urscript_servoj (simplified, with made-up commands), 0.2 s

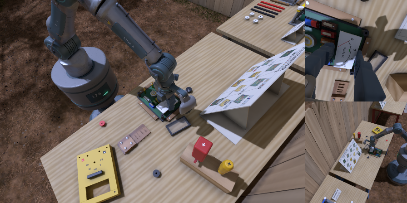R joints -21 37 97 -1 41 110, 589 216 41, 8 2 -100, 100 4 8, 58. Torso joints 100. Base. Camera 892 -25 697, -49 25 -84, 62 78 -13
servoj([-0.3735, 0.6541, 1.6889, -0.0140, 0.7094, 1.9140])
rq_move(92)
set_torso([0.100])
set_base([0.000, 0.000, 0.0000])

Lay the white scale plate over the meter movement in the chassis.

servoj([-0.3725, 0.6486, 1.6842, -0.0134, 0.7194, 1.9121])
